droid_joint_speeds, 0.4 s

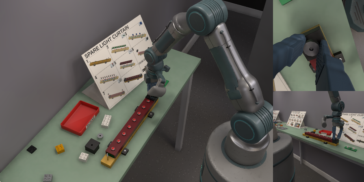R joints 23 36 113 1 31 -67, 492 -192 66, 0 1 -100, -69 73 0, 24. Torso joints 245. Base. Camera 75 899 1276, 30 -64 -71, -91 -42 0

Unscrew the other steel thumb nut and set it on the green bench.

[0.05, 0.00, 0.00, 0.00, -0.02, -2.17, 1.00, 0.000, 0.000, 0.000, 0.000]
